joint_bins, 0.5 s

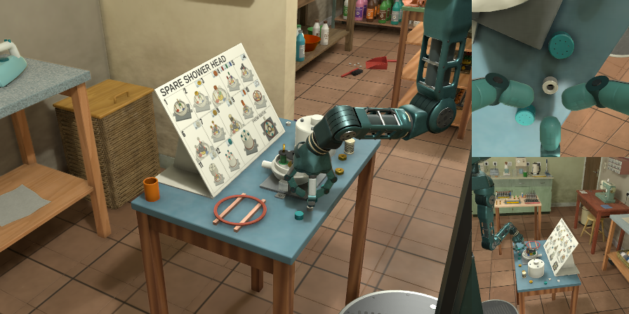R joints -36 -8 111 -34 -82 -121, 346 116 32, 0 0 -100, -91 42 0, 26, tips 0 -25 136, 17 10 136, -17 10 136. Torso joints 766. Base. Camera 302 1232 766, 18 -86 -48, -98 -19 -2

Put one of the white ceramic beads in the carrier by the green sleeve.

128 128 127 128 129 129 47 128 129 127 129 128 128 128 128 129 128 128 128 128
